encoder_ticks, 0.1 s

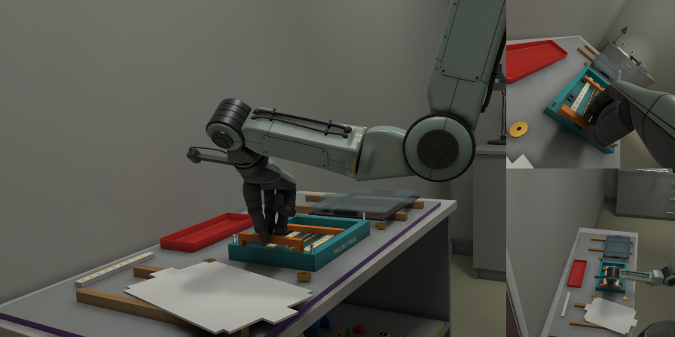R joints 9 9 95 -39 -108 90, 492 -187 78, -2 -2 -100, -34 -94 3, 8, tips 19 42 148, 30 69 150, 8 69 150, -14 52 67. Torso joints 722. Base. Camera 270 879 370, 22 -96 -15, -97 -22 -6
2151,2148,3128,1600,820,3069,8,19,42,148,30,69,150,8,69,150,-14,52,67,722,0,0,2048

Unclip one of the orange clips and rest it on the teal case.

2151,2148,3128,1601,821,3069,0,21,65,140,28,59,146,7,58,145,-14,52,67,722,0,0,2048
